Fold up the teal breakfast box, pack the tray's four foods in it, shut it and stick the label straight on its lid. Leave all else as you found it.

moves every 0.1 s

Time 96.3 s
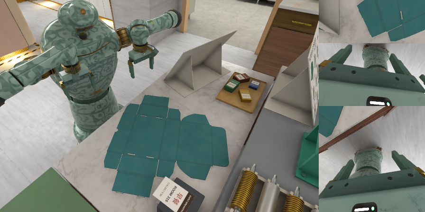C545 R412641414500600500424500435110e364598362 L480637450500600500424500435110e521591509

hold
B501497504
B503490515
R500500500 L499499500 B507479529
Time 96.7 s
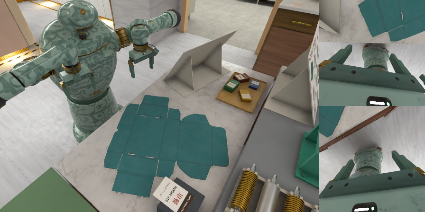C545 R413641413500600499426500433110e366598361 L480637451500600500426500432110e520591510

B511469543
R499500499 B515461555
L500500500 B517455564
B519451571
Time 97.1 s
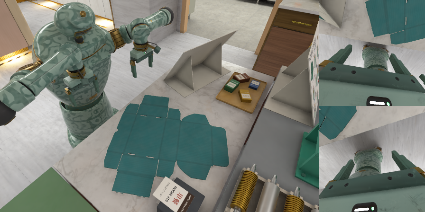C545 R420641406500600500436500423110e381598346 L480637453499600500437500423110e511591518

B520449574
B520449574
B519451571
B517455564
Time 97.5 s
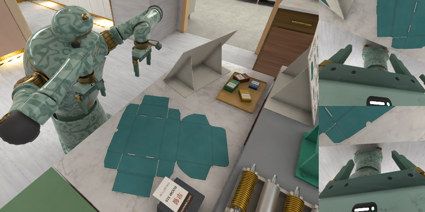C545 R433641396500600500457500410110e407598330 L480637456499600500457500410110e496591526

B515461555
B511469544
B508478531
B504489515
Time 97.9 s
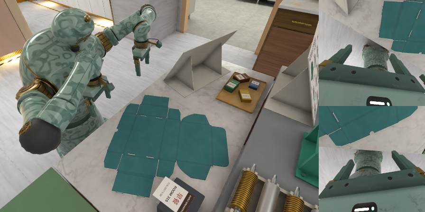C545 R440641392500600500468500405110e424598323 L480637458499600500468500405110e486591530

hold
hold
hold
hold
hold
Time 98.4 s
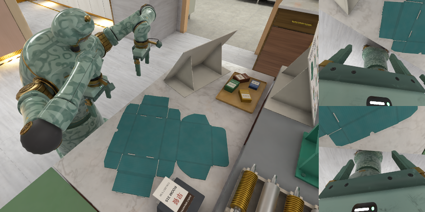C545 R440641392500600500468500405110e425598323 L480637458499600500468500405110e486591530

hold
R499500502501501500500
R498500503502503501500e499501498
R497501505504505502500e498501499
R497501508506507503500e497501498
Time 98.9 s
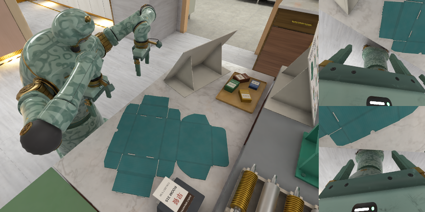C545 R440641393499600502465501406110e425598323 L480638458499600500468500405110e486591530

R496501511507509504500e497501497
R495501513508511506500e497501497
R494501515510513507500e495501497
R493499518512516508500e493503494
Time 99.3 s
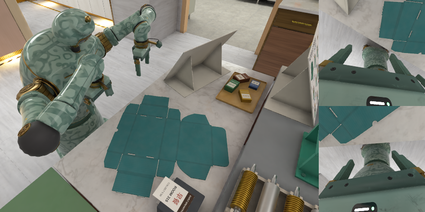C545 R438642399492598516449510414110e424599322 L480637458499600500468500405110e486591530

R492497522514519510500e492503493
R493495524515521513500e493504494
R494492526517524516500e492504495
R496487529518528519500e491503494
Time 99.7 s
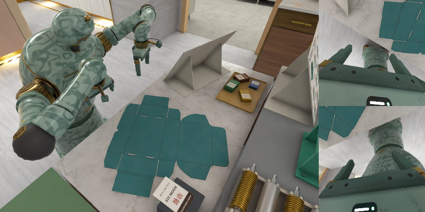C545 R435640409484590540423514437110e421600319 L480637458499600500468500405110e486590530

R499482530519531522500e490505492
R504477530520533526500e490506492
R510472529522535530500e490507493
R518468526523536533500e489505493
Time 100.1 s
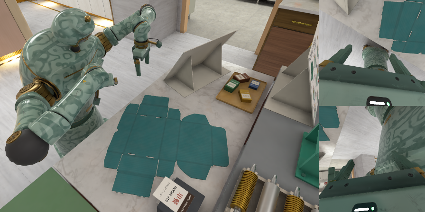C545 R437631422482566573402492483110e417602317 L480637458499600500468500405110e486591530

R528464522525537535500e489506493
R540462515527536535500e492509494
R552463507528535533500e495510495
R565467496529536531500e496509496
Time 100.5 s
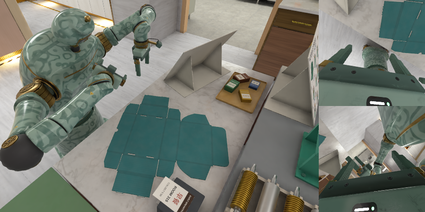C545 R454616429503528596420443519110e414604315 L480638458499600500468500405110e486591530

R575475483528538530500e497509497
R582489468526541530500e498509498
R585505454524543531500
R581522442522544532500
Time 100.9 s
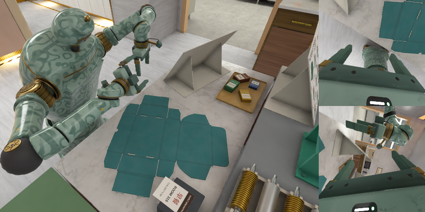C545 R487610416552504585469408523110e413607314 L480637458499600500468500405110e486591530

R572538431519545533500e499510498
R559552422516546534500e499510498
R546561416514546535500e501510499
R533560416515545534500
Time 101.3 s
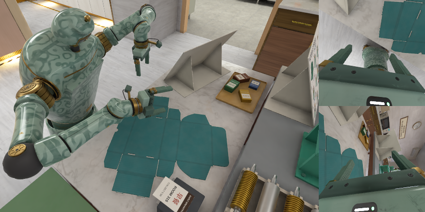C545 R511627389587519546520402503110e413612313 L480637458499600500468500405110e486591530

R521550422517543532500
R511538431519541529500
R503529440520540526500e510498505
R497523450520538524500e512500506
